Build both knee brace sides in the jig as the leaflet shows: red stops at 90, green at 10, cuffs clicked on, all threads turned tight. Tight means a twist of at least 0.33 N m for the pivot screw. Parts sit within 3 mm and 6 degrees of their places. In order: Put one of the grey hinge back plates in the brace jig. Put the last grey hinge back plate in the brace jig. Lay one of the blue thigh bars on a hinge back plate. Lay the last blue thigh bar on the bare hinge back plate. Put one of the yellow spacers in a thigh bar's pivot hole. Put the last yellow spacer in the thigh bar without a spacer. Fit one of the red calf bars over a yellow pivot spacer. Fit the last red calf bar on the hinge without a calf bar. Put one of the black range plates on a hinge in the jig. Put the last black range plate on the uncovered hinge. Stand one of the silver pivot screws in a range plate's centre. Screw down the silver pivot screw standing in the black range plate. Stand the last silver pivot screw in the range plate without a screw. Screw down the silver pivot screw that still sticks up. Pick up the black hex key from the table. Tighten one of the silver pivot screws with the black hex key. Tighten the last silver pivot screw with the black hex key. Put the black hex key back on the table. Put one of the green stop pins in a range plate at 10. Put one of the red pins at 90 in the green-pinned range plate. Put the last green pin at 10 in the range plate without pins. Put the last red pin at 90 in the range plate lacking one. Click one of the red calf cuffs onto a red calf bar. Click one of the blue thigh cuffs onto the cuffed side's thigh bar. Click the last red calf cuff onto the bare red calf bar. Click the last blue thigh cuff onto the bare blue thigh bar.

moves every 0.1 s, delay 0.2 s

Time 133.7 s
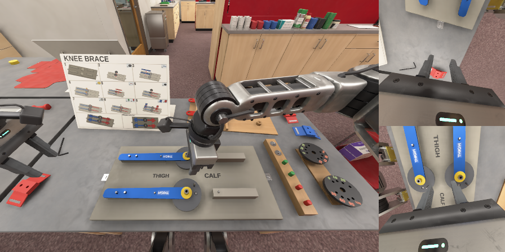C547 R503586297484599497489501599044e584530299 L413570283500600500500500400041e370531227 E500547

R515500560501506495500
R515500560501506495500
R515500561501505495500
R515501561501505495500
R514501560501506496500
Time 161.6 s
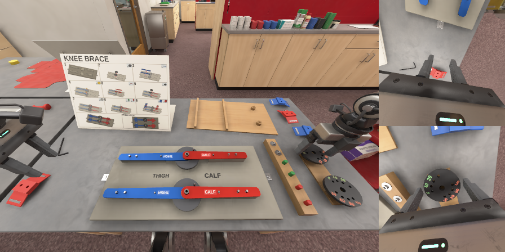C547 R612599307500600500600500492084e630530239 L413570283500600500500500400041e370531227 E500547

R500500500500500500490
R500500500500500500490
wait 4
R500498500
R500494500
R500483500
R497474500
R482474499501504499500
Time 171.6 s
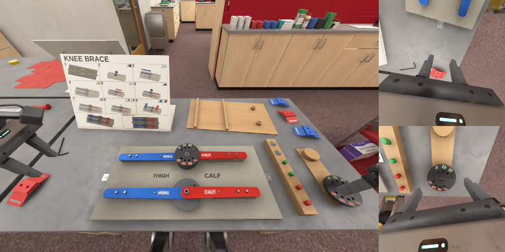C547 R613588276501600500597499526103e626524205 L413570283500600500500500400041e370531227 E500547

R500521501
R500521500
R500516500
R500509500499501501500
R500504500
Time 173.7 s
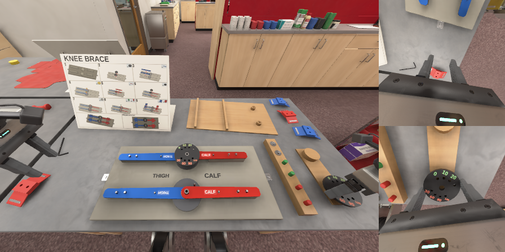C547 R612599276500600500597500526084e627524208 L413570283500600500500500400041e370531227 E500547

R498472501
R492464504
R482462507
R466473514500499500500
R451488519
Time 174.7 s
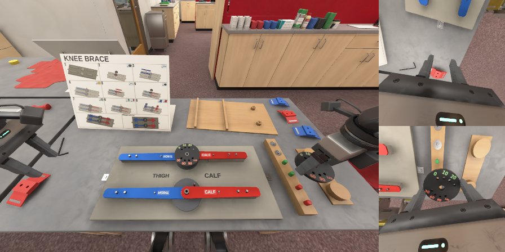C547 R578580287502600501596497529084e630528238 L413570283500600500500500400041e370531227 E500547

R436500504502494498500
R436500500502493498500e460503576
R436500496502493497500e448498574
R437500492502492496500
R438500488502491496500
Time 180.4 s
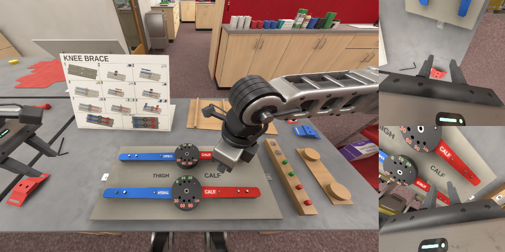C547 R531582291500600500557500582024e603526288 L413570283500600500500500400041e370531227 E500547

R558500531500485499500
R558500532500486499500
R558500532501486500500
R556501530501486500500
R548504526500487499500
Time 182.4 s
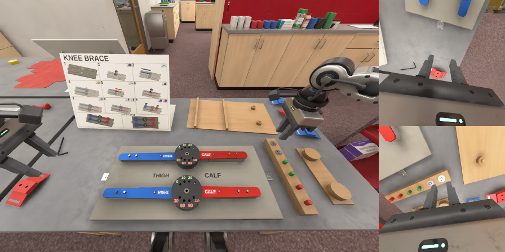C547 R581586318500600500517500599024e624528260 L413570283500600500500500400041e370531227 E500547

R499526500e500503501
R500523500
R500514500
R500507500
hold
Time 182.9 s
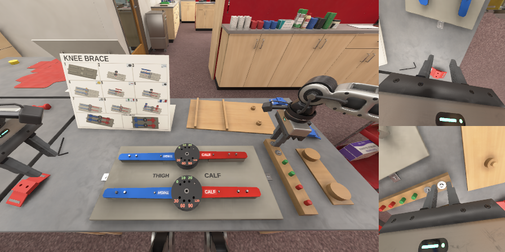C547 R581597318500600500517500599024e624530261 L413570283500600500500500400041e370531227 E500547

hold
R500500500501500501476
hold
R500500499500500500500
hold
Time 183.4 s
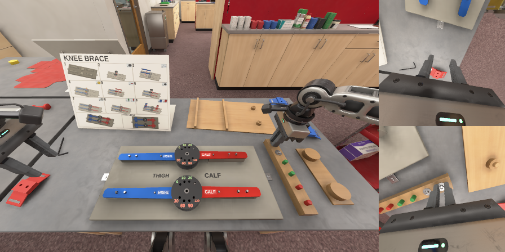C547 R581598318499600501517499599008e624531261 L413570283500600500500500400041e370531227 E500547

hold
hold
R500497501
R500493501
R500483500
R499475499500498500500
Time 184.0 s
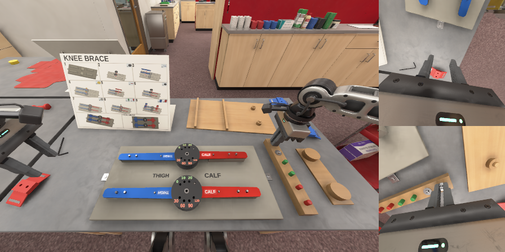C547 R581597318500600500516500599008e624530261 L413570283500600500500500400041e370531227 E500547

R489472497500489500500
R478475496500479500500
R466484494499468499500
R459494493499460499500
R455499492500457500500e485497525
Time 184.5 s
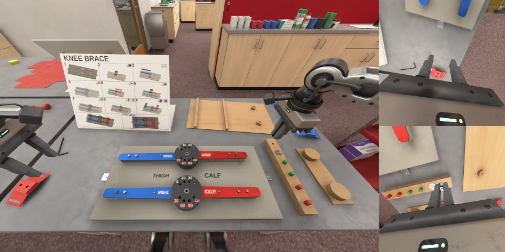C547 R572584316500600500486500599008e622528264 L413570283500600500500500400041e370531227 E500547

R454500491500456501500e482496527
R455500491500456501500
R455500492500456500500
R455500492500456500500
R455500492500456500500
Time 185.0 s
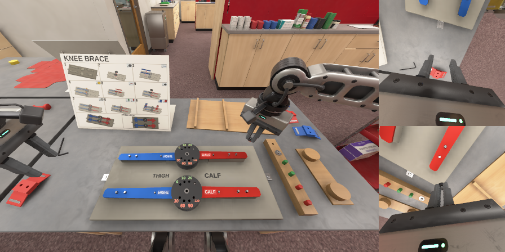C547 R547584312500600500417500556008e612527279 L413570283500600500500500400041e370531227 E500547

R455500492500456500500
R454500492500456500500e465498527
R454500492499456500500e463497525
R455500491500456500500e462497522
R455500491500456501500
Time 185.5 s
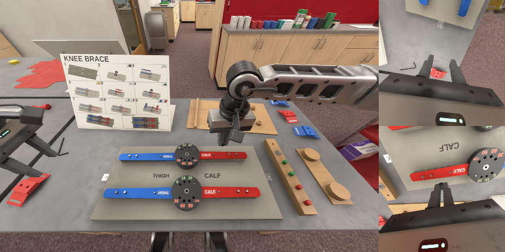C547 R522584307500600500403500476008e593527295 L413570283500600500500500400041e370531227 E500547

R456501492500457501500
R463504493500463500500
R471507495500471500500
R482508497500482500500
R490507498500491500500
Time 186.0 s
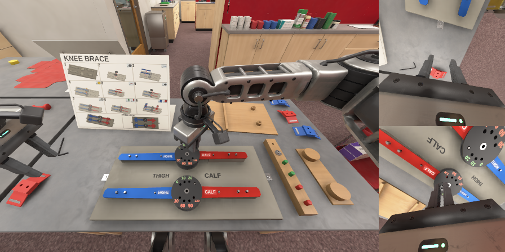C547 R501586303500600500443500418008e573528303 L413570283500600500500500400041e370531227 E500547

R496503499500496501500
R499501500
hold
hold
hold
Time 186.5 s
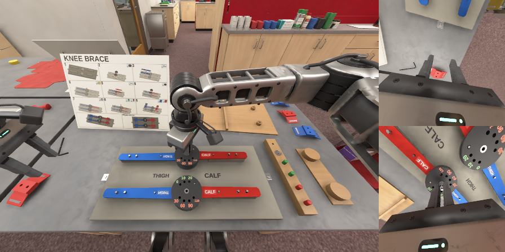C547 R499588303500600500451500413008e571529303 L413570283500600500500500400041e370531227 E500547

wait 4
R500502501
R500503502500500499500
R500503501
R500503500
R500503500
R500503500
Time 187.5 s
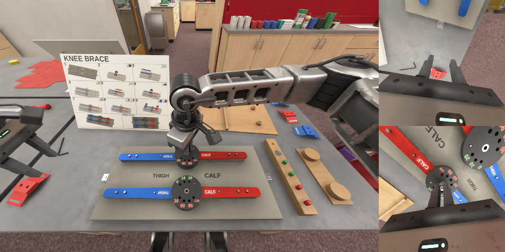C547 R499589303501600500451500413008e570529303 L413570283500600500500500400041e370531227 E500547

R500502500
hold
hold
R500502500
R500503500500504500500
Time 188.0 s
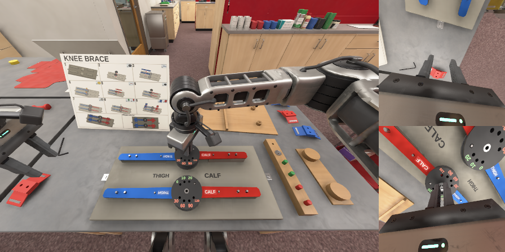C547 R499590303501600500451500413008e570530303 L413570283500600500500500400041e370531227 E500547

R500502500500523500500
R500501501500544500500
R500501501500554500500
R500501501501556500500
R500501501501556500500
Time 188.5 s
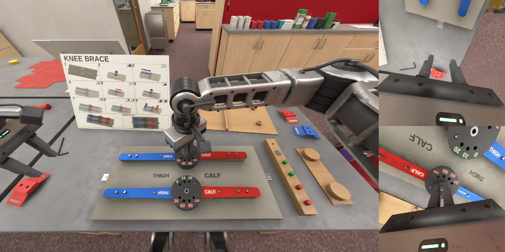C547 R498590303500600499413500451008e570531303 L413570283500600500500500400041e370531227 E500547

R500501501501556500500
R500501501500556501500
R500501501500555501500
R501501501501555500500
R501501501501556500500
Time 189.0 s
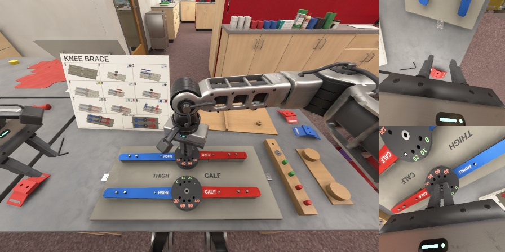C547 R498590303500600500414500551008e571533303 L413570283500600500500500400041e370531227 E500547

R501501501500556500500
R501501501500556500500
R501501501500556500500e500499500
R501501501500556500500
R501501501500556500500
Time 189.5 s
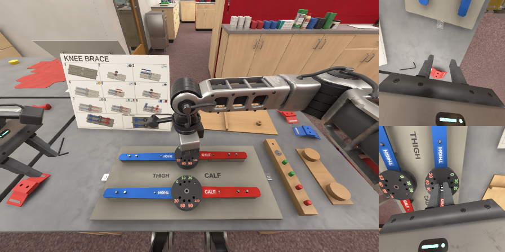C547 R498590303499600500502500600008e571534303 L413570283500600500500500400041e370531227 E500547

R501501501500556499500
R501501501500556499500
R501501501501556500500
R501501500501556500500
R501501500500556500500
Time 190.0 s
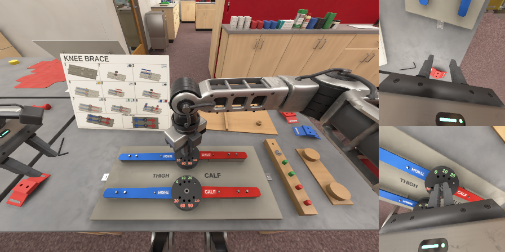C547 R498590303500600500588500548008e571535303 L413570283500600500500500400041e370531227 E500547

R501501500500556500500
R501501500500556500500
R500501500500555500500
R500501500500555500500
R500501500500556500500
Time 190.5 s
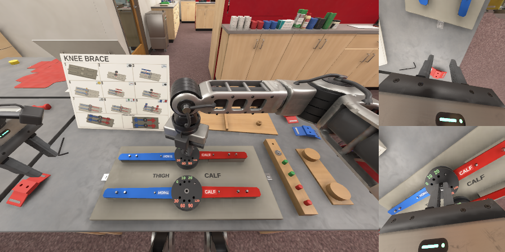C547 R499590303500600500585500448008e571538302 L413570283500600500500500400041e370531227 E500547

R500501500500552500500
R500501500500532500500
R500501500500512500500
hold
hold
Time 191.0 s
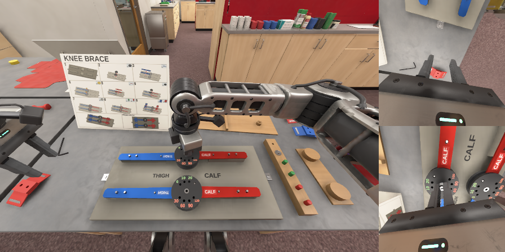C547 R499590303501600500530500405008e570540302 L413570283500600500500500400041e370531227 E500547

R500501501500499500517
hold
hold
hold
R500500499500496500500
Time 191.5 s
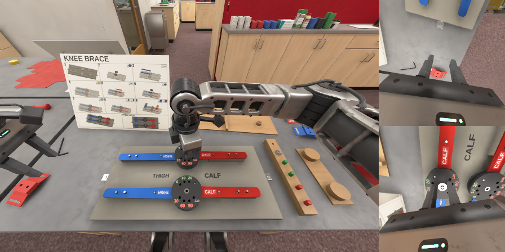C547 R499591303501600500530500405025e570541302 L413570283500600500500500400041e370531227 E500547

R500499499500477500500
R500498500500456500500
R500498500500446500500
R500499500500445500500
R500500500500445500500
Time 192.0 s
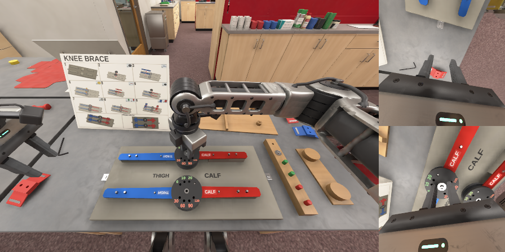C547 R499590303501600500576500435025e570539302 L413570283500600500500500400041e370531227 E500547

R500500500500445500500
R500500500499445500500
R500500500499445500500
R500500500500445500500
R500500500500445500500
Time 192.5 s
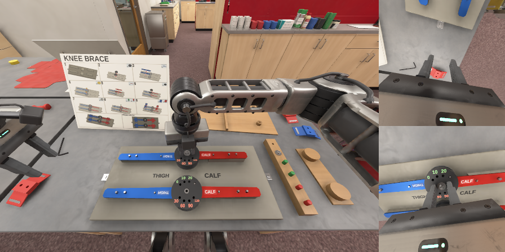C547 R499590303500600500595500532025e571537303 L413570283500600500500500400041e370531227 E500547

R500500500500445500500
R499500501500445500500
R500500500500445500500
R500500500500445500500
R500500500500445500500
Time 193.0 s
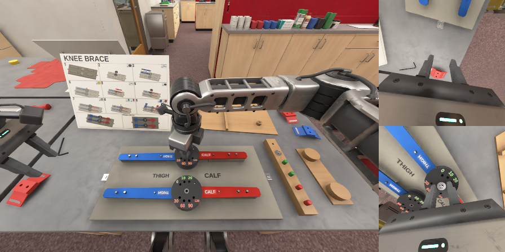C547 R499590303500600500521499598025e571535303 L413570283500600500500500400041e370531227 E500547

R500500500499445500500
R500500500499445500500
R500500500500445500500
R500500500500444500500
R500500500500444500500
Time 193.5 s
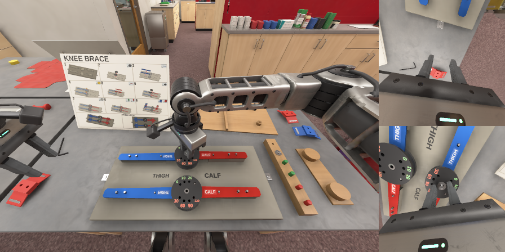C547 R499590303500600500426500568025e571533303 L413570283500600500500500400041e370531227 E500547

R500500500500445500500
R500500500500445500500
R500500500500445500500
R500500500500445499500
R500500500500445499500
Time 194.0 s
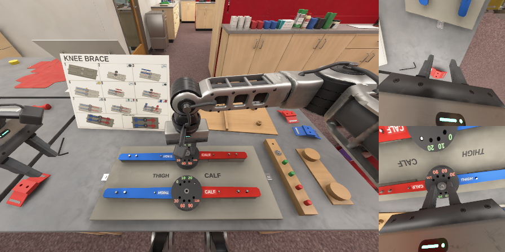C547 R498590303500600500405500470025e571532303 L413570283500600500500500400041e370531227 E500547

R500500500500449500474
R500500500500468500500
R500500500500488500500
hold
R500500501500504500500
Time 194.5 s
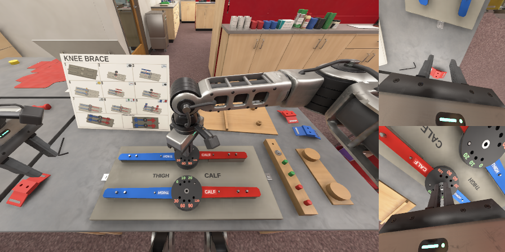C547 R498590303500600500447500415008e570531303 L413570283500600500500500400041e370531227 E500547

R500500501500524500500e501498500
R500500501500544500500
R500500501500553500500
R500500500501555500500
R500500500501556500500
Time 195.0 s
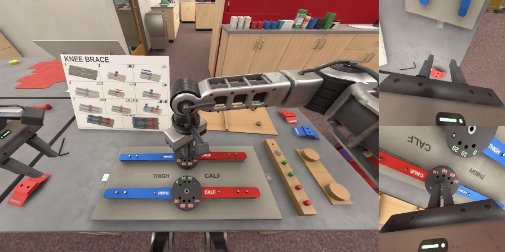C547 R498591303500600500411500455008e570531303 L413571283500600500500500400041e370531227 E500547

R500500501500556500500
R500500501500555501500
R500500501501555500500
R500500501501555500500
R501500501501555500500e501500500
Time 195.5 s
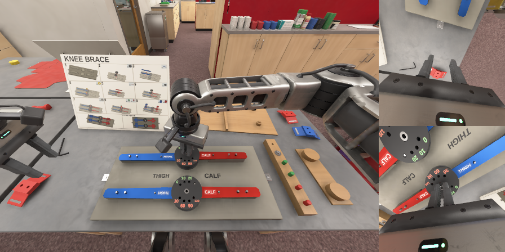C547 R498591303500600500416500555008e570533303 L413571283500600500500500400041e370531227 E500547

R501500501501556500500
R500500501501556500500
R500500501501555500500
R501500501501555500500
R501500501501555500500
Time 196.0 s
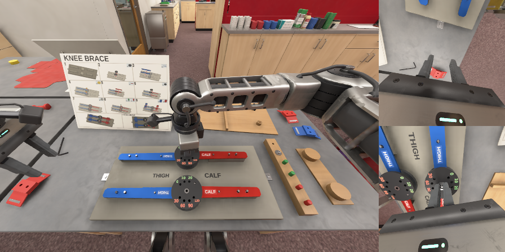C547 R498590303500600500505500600008e570534303 L413570283500600500500500400041e370531227 E500547

R501500501500555500500
R501500500500556500500
R500500500501556500500
R500500500501555500500
R500500501500555500500
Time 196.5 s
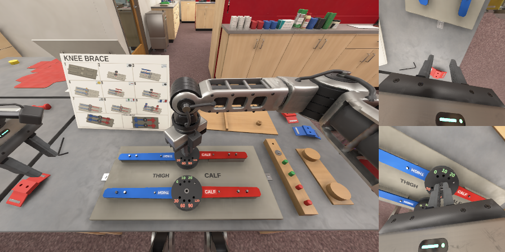C547 R498590303500600500589500546008e571536303 L413570283500600500500500400041e370531227 E500547

R501500501500555500500
R501500500500555500500
R500500500501555500500
R500500500500556500500e499500500
R500500501500556500500
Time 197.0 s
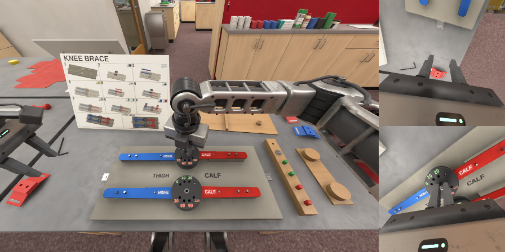C547 R498590303500600500585500447008e570539302 L413570283500600500500500400041e370531227 E500547

R500500501500551500500
R500500501501532500500
hold
R500500501500502500500
hold
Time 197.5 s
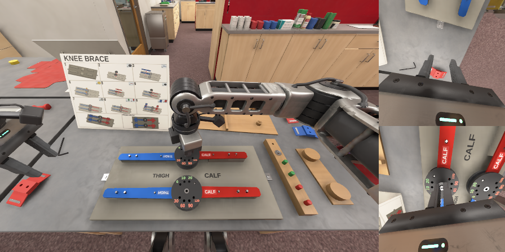C547 R498590303500600500530500405008e570540302 L413570283500600500500500400041e370531227 E500547

R500500500500500500518
R500500500501499500500
hold
R500500500
R500500500500496500500
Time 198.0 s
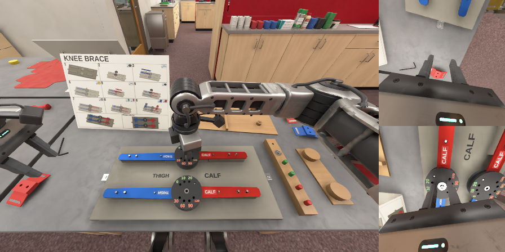C547 R498590303500600501530500405026e570540302 L413570283500600500500500400041e370531227 E500547

R500500500500477500500
R500500500499456500500
R500500500499447500500
R500500500500445500500
R500500500500445500500
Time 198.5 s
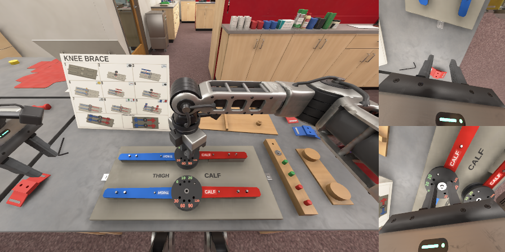C547 R498590303500600500575500434026e570538302 L413570283500600500500500400041e370531227 E500547

R500500500500445500500
R500500500500445500500
R500500500500445500500
R500500500500445500500
R500500500500445500500
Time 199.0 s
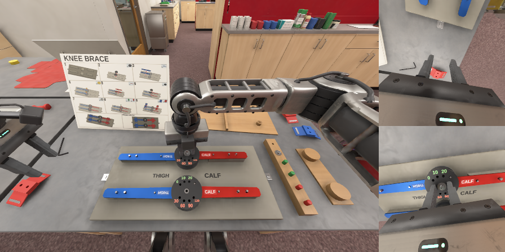C547 R498590303500600500595500531026e571536303 L413570283500600500500500400041e370531227 E500547

R500500500500445500500
R500500500500445500500
R500500500500445500500
R500500500500444500500
R500500500500444500500
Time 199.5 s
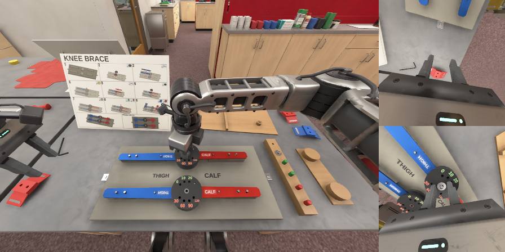C547 R498590303500600500521500598026e571534303 L413570283500600500500500400041e370531227 E500547

R500500500500445500500
R500500500500445500500
R500500500500445499500
R501500500500445499500
R500500500500445500500
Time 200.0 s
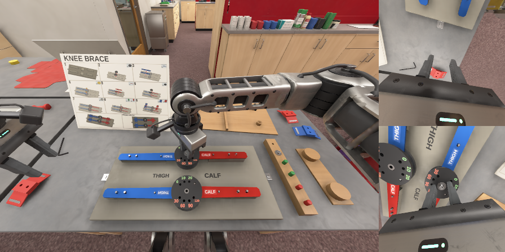C547 R498590303500600501426500568026e570533303 L413570283500600500500500400041e370531227 E500547

R500500500499445500500
R500500500500445499500
R500500500500445500500
R500500500500445500500
R500500500500445500500
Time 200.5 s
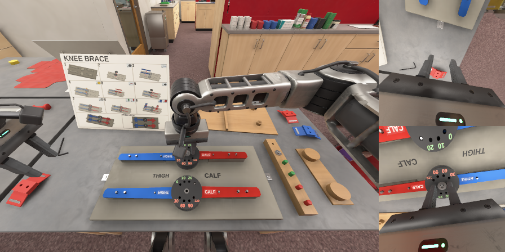C547 R499591303500600500404500471026e571531303 L413570283500600500500500400041e370531227 E500547

R500500500500449500474
R500500500500468500500
R500500500500488499500
R500500500500498499500
R501500501500504500500
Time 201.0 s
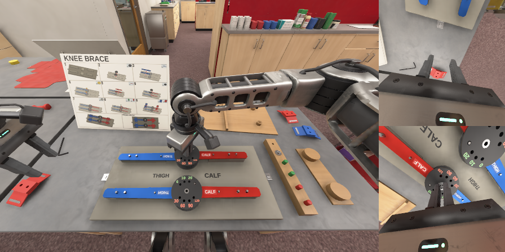C547 R498590303500600500446500416008e570531303 L413570283500600500500500400041e370531227 E500547

R501500501500524500500
R500500500500544500500
R500500500500554500500
R500500500500556500500
R500500501500555500500e500500500
